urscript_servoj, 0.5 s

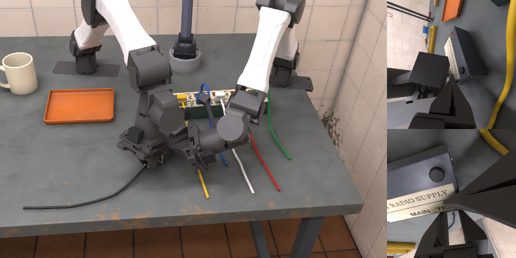R joints 32 45 64 62 107 61, 470 -58 842, 28 -17 -94, 51 86 0, 24. L joints 22 36 106 -9 36 57, 429 -22 872, 9 -91 -39, -11 38 -92, 0. Camera 1219 40 1598, -76 0 -65, -4 100 5
servoj([0.5594, 0.7828, 1.1172, 1.0809, 1.8657, 1.0691]) # right
rq_move(173) # right
servoj([0.3845, 0.6212, 1.8461, -0.1557, 0.6221, 0.9991]) # left
rq_move(255) # left

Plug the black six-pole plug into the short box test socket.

servoj([0.5683, 0.7805, 1.1216, 1.0592, 1.8624, 0.9861]) # right
rq_move(207) # right
servoj([0.3848, 0.6206, 1.8461, -0.1547, 0.6233, 0.9975]) # left
